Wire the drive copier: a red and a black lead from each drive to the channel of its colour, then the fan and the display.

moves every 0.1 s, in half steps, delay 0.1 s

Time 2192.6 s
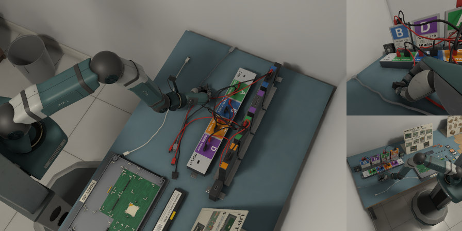C563 R507854455535556575591500458000t516537624i517555625m506545563e432745414

Rt501514495i502485494
hold
Rt501517493i503483492
Rt503527488i506473486m500500501
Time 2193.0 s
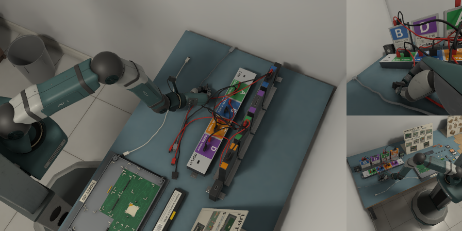C563 R508853455536556575590500457000t516537624i516555625m506545563e432745414

Rt503530486i506471484
Rt503530485i506470483
Rm500500499
hold
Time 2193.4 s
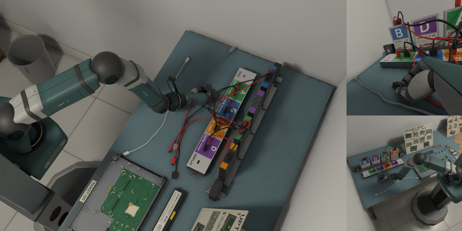C563 R507854455535556575590500457000t516538624i517555625m506545563e432745414

hold
hold
R503490503487494506500
R504478505473488511500
R503478503468484508500
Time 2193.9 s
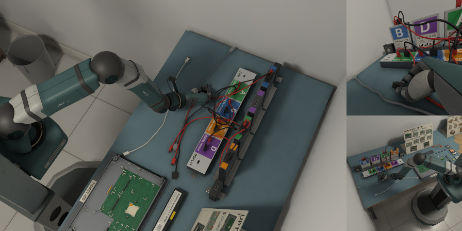C563 R508852455532561572592499460000t516539623i517555625m507545563e431741413

R501486502467482501500t503526488i505472485
R503492503469480497500t502520492i503478490
R504494505469480497500t501512496i502485494m500500499
R502494506470478498500
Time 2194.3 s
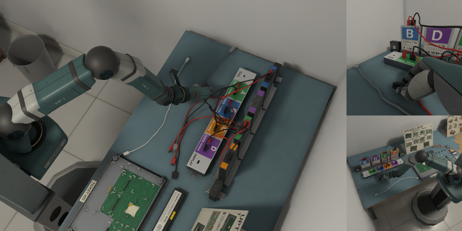C563 R508850455523577560596492473000t516538624i518555625m507545562e429736413

R501496504470478498500i501485494
R501496504471478496500t501515495m500500501
R501496504472476497500
R501496504472476497500
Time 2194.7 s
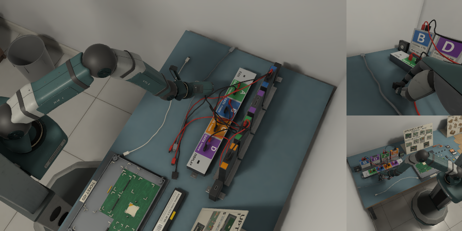C563 R508850455516588544599486492000t515537624i516555625m507545562e428734413

R501496504472476497500
R501496504473476496500
R501496504475476497500
R501496504473476499500
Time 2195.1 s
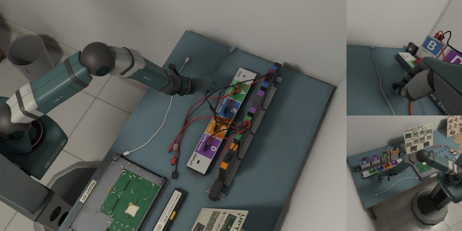C563 R508850456512595528598484513000t515538624i516555625m507545563e427733414

R501498504473474499500
R499498506475474497500
R499498506475474497500
R499498506475474497500
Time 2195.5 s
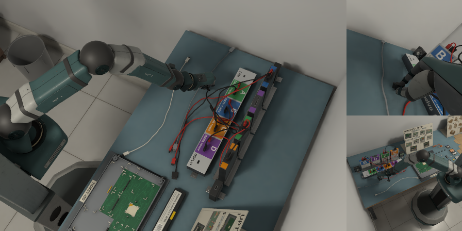C563 R508849456510599511593487534000t515538624i516555625m507545563e427732414

R499498506475474497500
R498498504477472498500
R498498504477472498500
R501498504477472498500
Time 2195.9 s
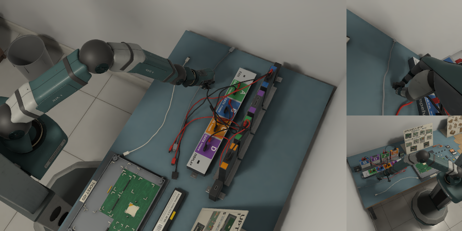C563 R508849456511599495584493554000t515538624i516555625m507545563e426733416

R500500503479474499500
R500500503486484499500
hold
hold
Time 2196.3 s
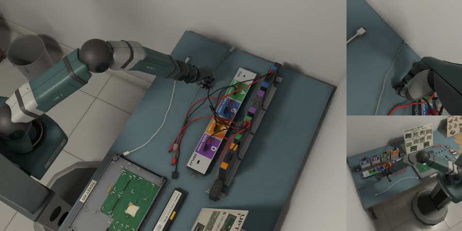C563 R508849456514598484575500566000t515537624i516555625m507545563e426733416

R498500501495490494500
R496502501489478486500t501512496i502487495
R494502502488474482500t501511496i502488496
R494502502486474480500
